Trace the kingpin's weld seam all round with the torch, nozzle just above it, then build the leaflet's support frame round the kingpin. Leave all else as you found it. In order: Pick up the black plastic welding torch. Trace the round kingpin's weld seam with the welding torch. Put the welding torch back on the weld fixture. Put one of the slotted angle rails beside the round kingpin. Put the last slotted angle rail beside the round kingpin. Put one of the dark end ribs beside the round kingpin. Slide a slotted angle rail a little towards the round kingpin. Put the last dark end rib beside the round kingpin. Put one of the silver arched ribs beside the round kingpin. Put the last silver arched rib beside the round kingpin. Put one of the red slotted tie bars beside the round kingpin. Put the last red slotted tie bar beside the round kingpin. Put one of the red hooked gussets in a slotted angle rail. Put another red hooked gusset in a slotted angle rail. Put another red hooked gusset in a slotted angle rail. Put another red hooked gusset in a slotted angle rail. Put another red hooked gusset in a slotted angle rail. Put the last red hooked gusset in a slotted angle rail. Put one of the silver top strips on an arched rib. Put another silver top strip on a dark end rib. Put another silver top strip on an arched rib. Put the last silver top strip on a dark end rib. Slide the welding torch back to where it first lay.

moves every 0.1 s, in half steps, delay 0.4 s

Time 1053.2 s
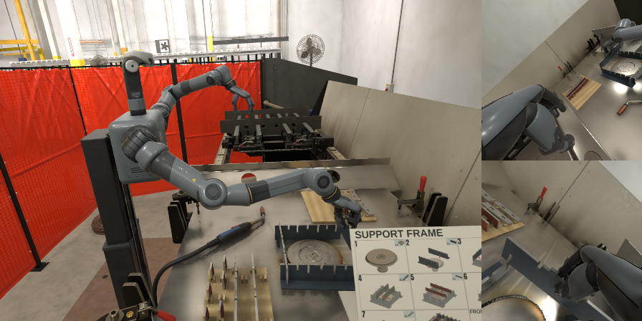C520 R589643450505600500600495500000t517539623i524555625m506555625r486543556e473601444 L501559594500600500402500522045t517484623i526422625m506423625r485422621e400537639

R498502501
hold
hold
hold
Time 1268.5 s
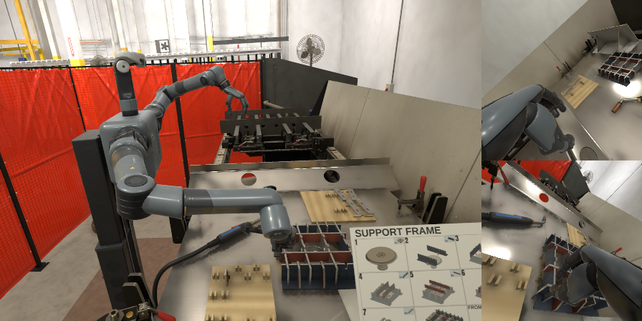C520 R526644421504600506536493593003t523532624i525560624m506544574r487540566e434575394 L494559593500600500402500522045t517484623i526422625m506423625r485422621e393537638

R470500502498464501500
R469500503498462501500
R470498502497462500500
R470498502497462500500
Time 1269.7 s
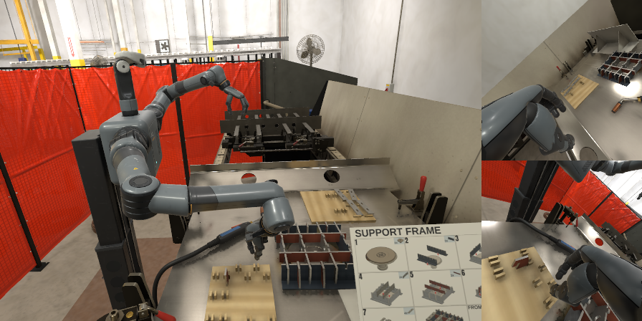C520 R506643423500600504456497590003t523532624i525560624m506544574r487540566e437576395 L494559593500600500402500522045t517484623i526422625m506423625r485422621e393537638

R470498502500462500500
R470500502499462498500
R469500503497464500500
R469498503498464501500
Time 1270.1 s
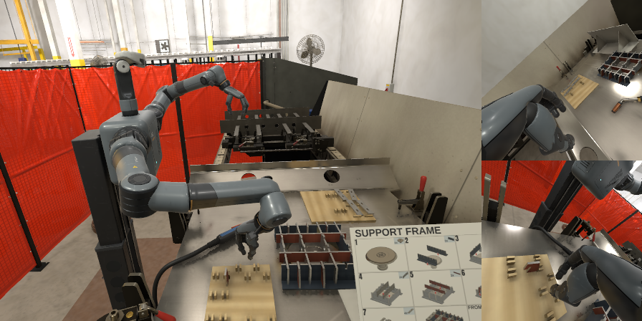C520 R499643423500600502433499574003t523532624i525560624m506544574r487540566e436574395 L494559593500600500402500522045t517484623i526422625m506423625r485422621e393537638

R470498502499464498500
R470498502499464498500
R473500502499464498500
R476500502500464500500
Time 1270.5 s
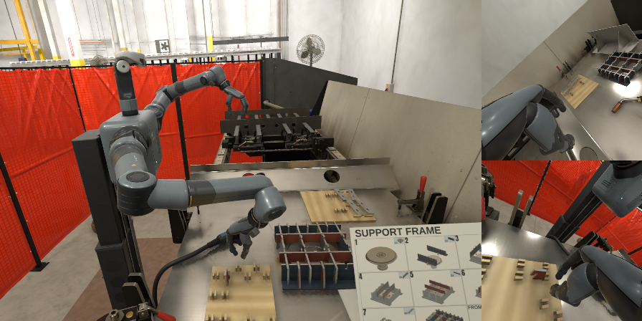C520 R493643424500600502415499552003t523532624i525560624m506544574r487540566e435573394 L494559593500600500402500522045t517484623i526422625m506423625r485422621e393537638

R483502501497464500500
R483506501497466500500
R479514502500474500500
R476522502500484500500
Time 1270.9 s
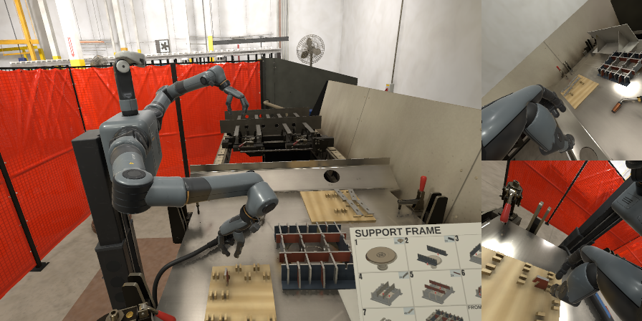C520 R487643424501600501404501527003t523532624i525560624m506544574r487540566e433570393 L494559593500600500402500522045t517484623i526422625m506423625r485422621e393537638

R483532501
R490528501
R496516501
R500504500
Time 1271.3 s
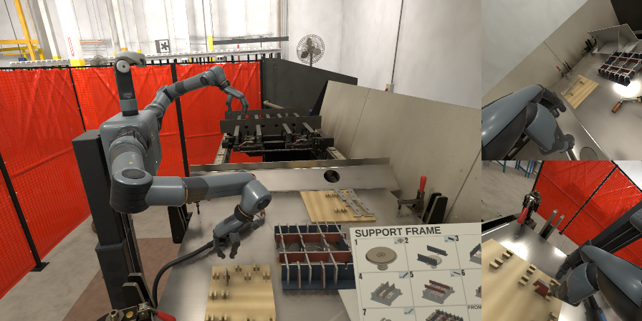C520 R482645424501600501400501505003t523532624i525560624m506544574r487540566e432570393 L494559593500600500402500522045t517484623i526422625m506423625r485422621e393537638

hold
hold
R500516500
R501532502500502500500
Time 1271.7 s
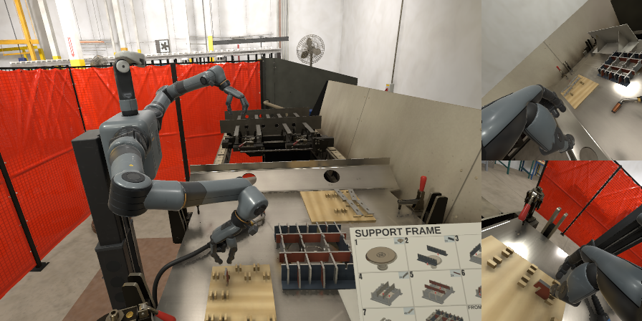C520 R480650424501600500400501504003t523532624i525560624m506544574r487540566e432572393 L494559593500600500402500522045t517484623i526422625m506423625r485422621e393537638

R501538502
R502534499
R500530500
R498526501
R498516501
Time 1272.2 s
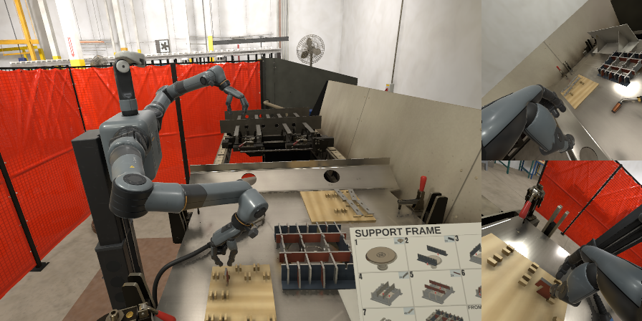C520 R480653425501600500400501505003t523532624i525560624m506544574r487540566e432574393 L494559593500600500402500522045t517484623i526422625m506423625r485422621e393537638

hold
hold
hold
Rt500510497i499495498
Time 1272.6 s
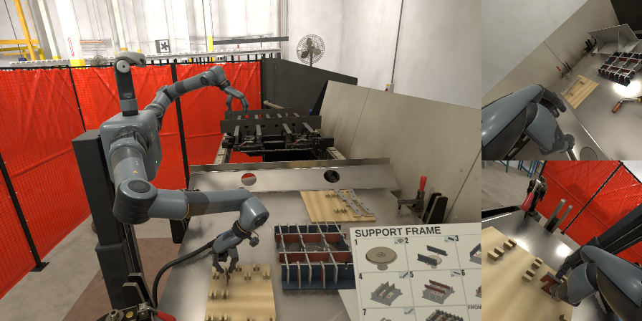C520 R481660424501600500400501505003t523532624i525560624m506544574r487540566e433578394 L494559593500600500402500522045t517484623i526422625m506423625r485422621e393537638

Rt501511497
Rt501510497i500495498
Rt501509497i500495498
Rt501510496
hold
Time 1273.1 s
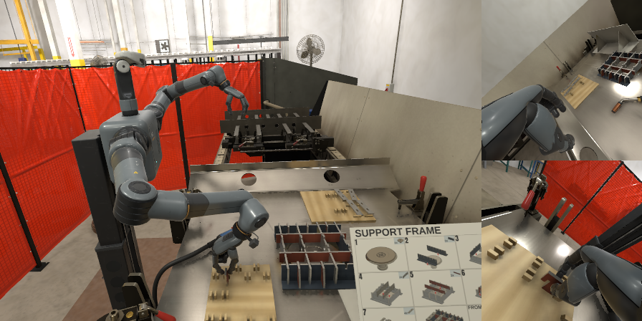C520 R481660424501600500400501505000t523536623i525558623m506544574r487540566e433579394 L494559593500600500402500522045t517484623i526422625m506423625r485422621e393537638

Rt500509497
hold
hold
R500482500
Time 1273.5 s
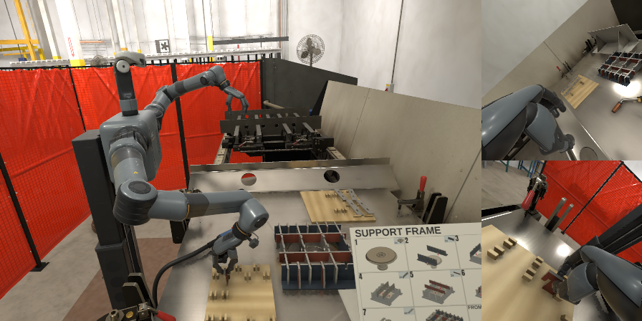C520 R481661424501600500400501505000t523540622i525558623m506544574r487540566e433579394 L494559593500600500402500522045t517484623i526422625m506423625r485422621e393537638

R500462500
R498444501
R498432501
R500424500
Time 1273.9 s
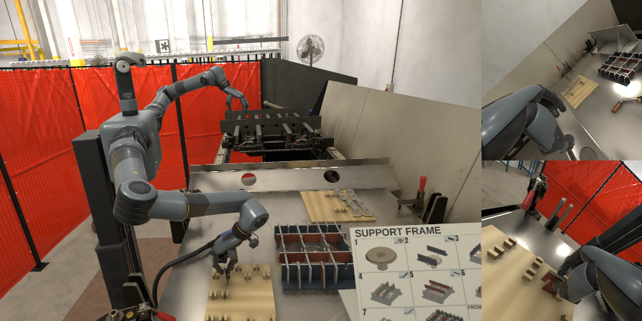C520 R481660424501600500400501505000t522541622i525559623m506544574r487540566e433579394 L494559593500600500402500522045t517484623i526422625m506423625r485422621e393537638

R502424499500502500500
R512440498501512502500
R524460498503520503500
R534480497503528503500
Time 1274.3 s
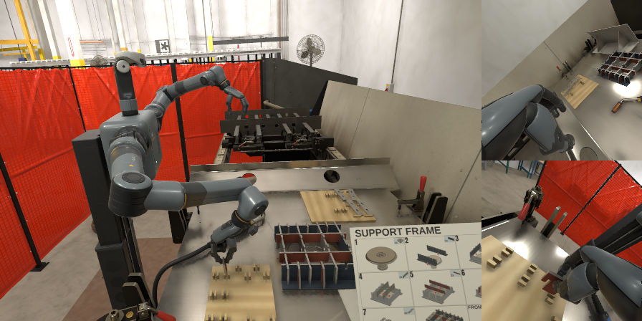C520 R481648425502600500400502505000t522541622i525559623m506544574r487540566e432572393 L494559593500600500402500522045t517484623i526422625m506423625r485422621e393537638

R537494498501534502500
R539500496501538502500
R539500496501538502500e518514509
R539500496503538500500e518512509
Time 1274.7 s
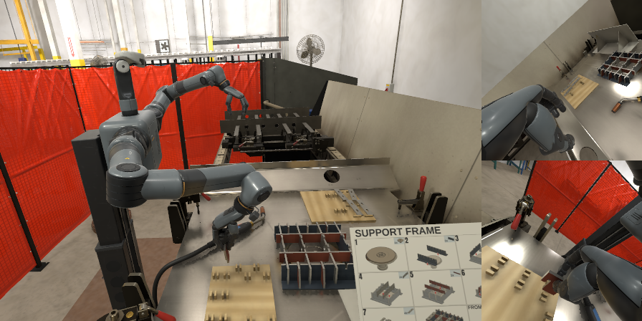C520 R484636424501600501401501515000t522541622i525559623m506544574r487540566e432566392 L494559593500600500402500522045t517484623i526422625m506423625r485422621e393537638

R540500498503538500500e518512509
R540502498501536502500
R541500496501536502500
R541500496501538502500
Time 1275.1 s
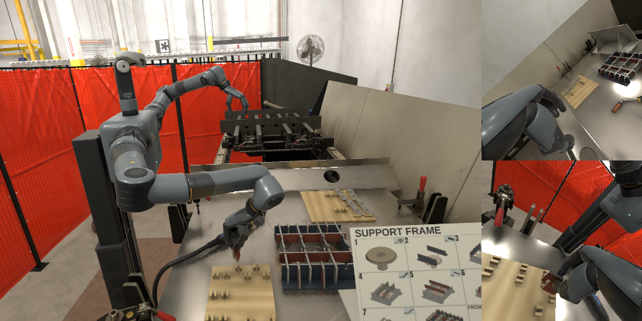C520 R493636424500600502409499542000t522541622i525559623m506544574r487540566e435570394 L494559593500600500402500522045t517484623i526422625m506423625r485422621e393537638

R540500495501538502500
R540500498503536500500
R540500498503536500500
R540500498501538502500
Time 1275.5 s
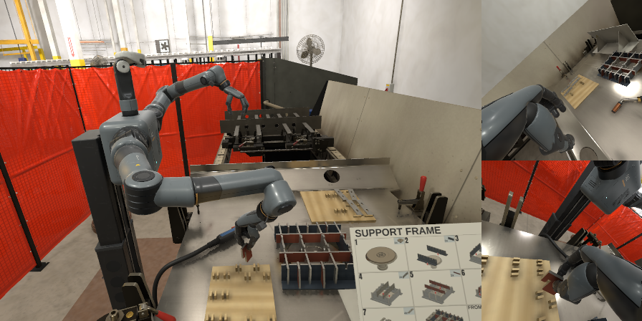C520 R502636423499600504424497565000t522541622i525559623m506544574r487540566e439573396 L494559593500600500402500522045t517484623i526422625m506423625r485422621e393537638

R540500498500538500500
R540500498500538500500
R540500495501536502500
R540500495501536502500
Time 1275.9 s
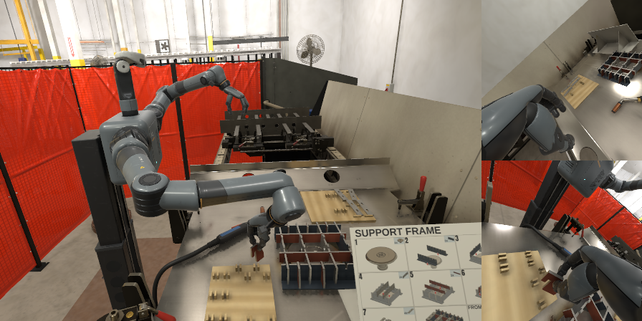C520 R510637422499600506446495584000t522541622i525559623m506544574r487540566e442576398 L494559593500600500402500522045t517484623i526422625m506423625r485422621e393537638

R540500498501538502500
R540500498502538499500e504496502
R540500498502538499500
R539498496502538499500
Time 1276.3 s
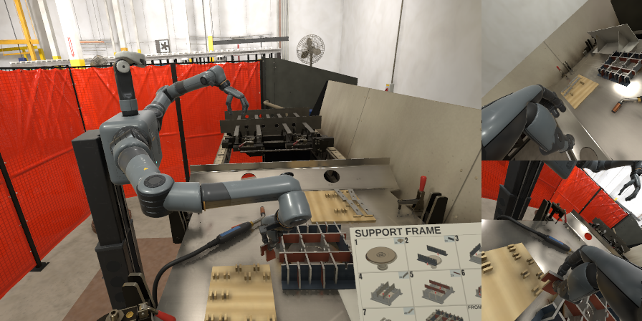C520 R519637422499600507471493595000t522541622i525559623m506544574r487540566e445578400 L494559593500600500402500522045t517484623i526422625m506423625r485422621e393537638

R540500498503538500500
R541500496502538499500
R540500498500536497500
R539500496500536497500
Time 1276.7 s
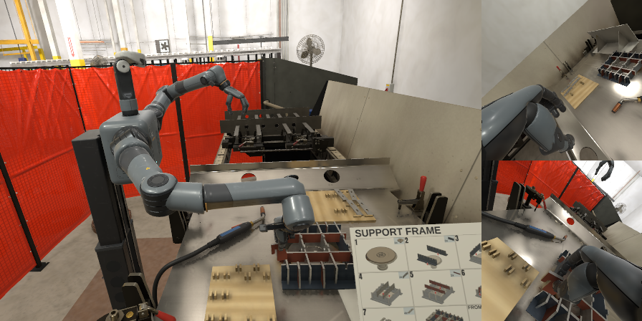C520 R528637421501600508499492600000t522541622i525559623m506544574r487540566e447578402 L494559593500600500402500522045t517484623i526422625m506423625r485422621e393537638

R539500496502538496500
R540500498502538496500
R540500498502538496500
R540500498502538496500
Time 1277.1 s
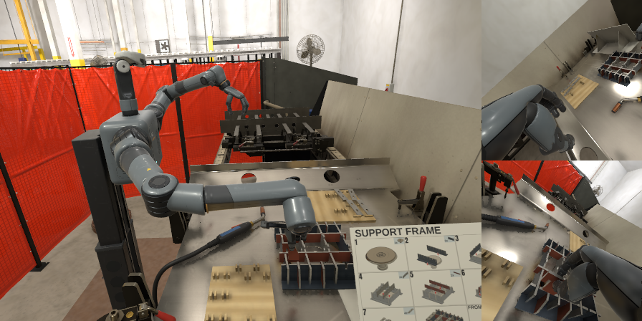C520 R537637420503600509526491596000t522541622i525559623m506544574r487540566e447579402 L494559593500600500402500522045t517484623i526422625m506423625r485422621e393537638

R539500496500538497500e497494497
R540500498500538497500e503490497
R540498498502538496500
R538500499502536496500
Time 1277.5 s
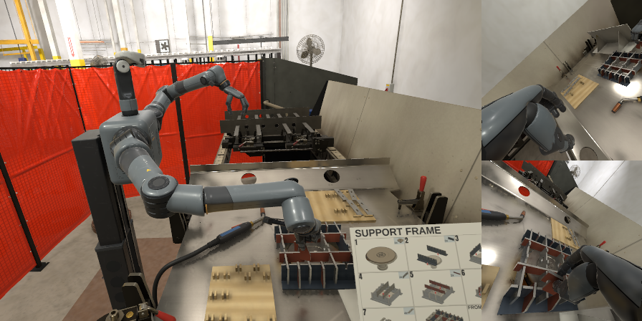C520 R546638420508599509552488584000t522541622i525559623m506544574r487540566e447579402 L494559593500600500402500522045t517484623i526422625m506423625r485422621e393537638

R540498498502536496500
R540500498500538497500
R540500498500538497500
R540500498500538497500
